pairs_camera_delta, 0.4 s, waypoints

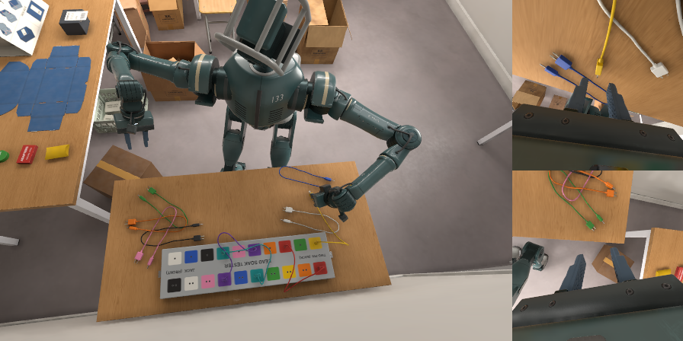R -418 -93 880, -22 68 70, -85 21 -47, 42. L 253 99 1028, -18 0 98, -94 29 -17, 32. Base. Camera 1045, 4 -41 -91

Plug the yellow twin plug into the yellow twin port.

R: position x=+0 y=+0 z=+0 | L: position x=-4 y=+18 z=+52 rotation rx=+20.4 ry=-5.6 rz=+1.3 | base forward=+0 left=+0 turn_left=+0.0
